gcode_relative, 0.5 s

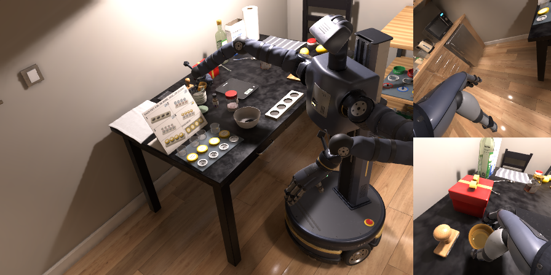R 453 -774 778, 24 -40 -88, -86 -51 -1, 58, tips 15 8 125, 21 81 126, 4 82 126, -13 77 121, -28 81 109. L 431 400 941, 0 0 -100, -99 17 0, 96, tips 15 12 123, 21 -106 124, 4 -106 125, -13 -107 122, -28 -104 102. Base. Camera 875 1123 1875, -16 -77 -61, -94 31 -15

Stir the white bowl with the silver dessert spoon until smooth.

T1 G91 G1 X0.0 Y0.0 Z0.0 A0.0 B0.0 C0.0 S42.1
T1 M100 (thumb) 0.7 9.5 -2.1
T1 M100 (index) -0.7 -1.1 -1.2
T1 M100 (middle) 0.6 -0.2 -1.6
T1 M100 (ring) 0.5 0.7 0.0
T1 M100 (little) 0.1 0.0 0.1
